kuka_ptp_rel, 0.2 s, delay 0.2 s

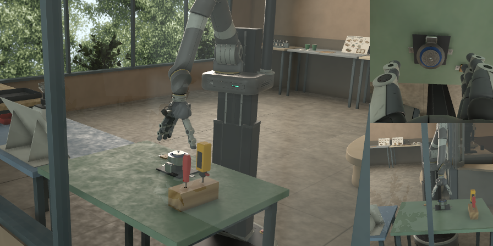R joints -9 37 -16 129 27 21 66, 457 -40 947, 0 0 -100, -27 -96 0, 152, tips 0 -89 177, 30 91 178, 0 87 179, -30 92 178. Torso joints 916. Camera 2114 914 1529, -84 -47 -26, -49 87 2

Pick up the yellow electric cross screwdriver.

PTP_REL {A1 -3.71, A2 -1.80, A3 0.57, A4 2.66, A5 3.77, A6 -6.22, A7 3.71}
GRIP(133.0)
SET_thumb({thumb_x 0.0, thumb_y 5.4, thumb_z 0.4})
SET_index({index_x 0.0, index_y -6.4, index_z 0.3})
SET_middle({middle_x 0.0, middle_y -6.1, middle_z 0.3})
SET_ring({ring_x 0.0, ring_y -6.0, ring_z 0.4})
